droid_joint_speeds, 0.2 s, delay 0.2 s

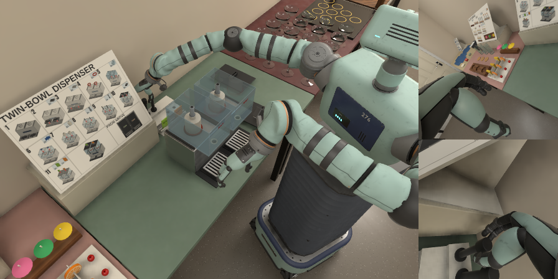R joints 74 74 -89 49 112 -41 26, 604 -595 922, 0 0 -100, 92 -38 0, 31, tips 12 18 105, 20 61 105, 6 61 106. L joints 114 43 -77 92 108 -101 109, 542 18 1162, 1 0 -100, -100 -4 -1, 65, tips 13 0 105, 20 -78 106, 6 -78 105. Torso joints 256. Base. Camera 788 335 1807, -29 -55 -78, -88 47 1

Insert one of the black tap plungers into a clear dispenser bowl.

[0.01, 0.02, -0.01, 0.03, -0.02, 0.00, 0.03, 0.81, 0.002, 0.026, 0.000, 0.000, -0.023, 0.000, 0.000, -0.023, 0.000, 0.00, 0.00, 0.00, 0.00, 0.00, 0.00, 0.00, 0.19, 0.000, 0.000, 0.000, 0.000, 0.000, 0.000, 0.000, 0.000, 0.000, 0.000, 0.000, 0.000, 0.00]
